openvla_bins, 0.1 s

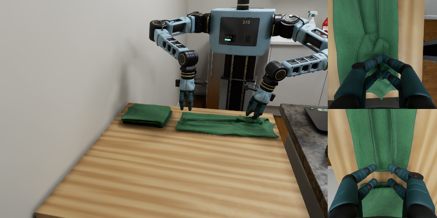R 105 -14 1178, 0 93 37, -22 36 -91, 23, tips 19 -20 131, 19 20 131, -19 20 131, -19 -20 131. L 402 22 1161, -27 81 52, 23 -47 85, 0, tips 19 5 131, 19 -5 132, -19 -7 130, -19 7 130. Base. Camera 1425, -2 -90 -43

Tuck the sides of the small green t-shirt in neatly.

128 128 128 128 128 128 54 128 128 128 128 128 128 128 128 128 128 128 128 127 127 124 128 128 128 0 128 128 128 128 128 128 128 128 128 128 128 128 128 128 128
